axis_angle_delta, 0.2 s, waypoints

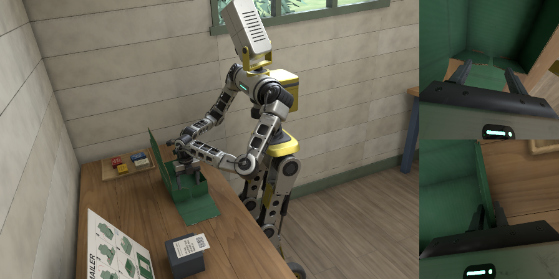R 461 -109 28, 44 -2 -90, 10 -99 8, 23. L 444 135 88, 4 -1 -100, -99 -10 -4, 74. Base. Camera 585 1304 892, -19 -87 -45, -96 27 -10

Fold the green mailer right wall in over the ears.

right position: 0.2 -0.9 -0.6; rotation: -0.93 -0.37 -0.03 0.8; gripper: 1.0
left position: -0.3 0.1 -1.4; rotation: 0.85 0.32 -0.43 1.0; gripper: 7.6
base: 0.0 0.0 0.0
